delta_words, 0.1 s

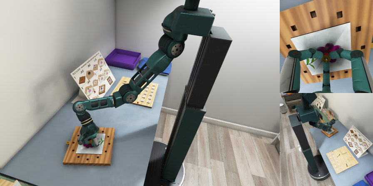R -207 829 592, 0 100 0, -73 0 68, 20, tips 0 -19 136, 15 9 136, -16 9 136. Base. Camera 857, 5 60 80, 100 -9 0

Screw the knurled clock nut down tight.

R right 1 cw 24 close 16t500505497i493496495m507496495 B500500500
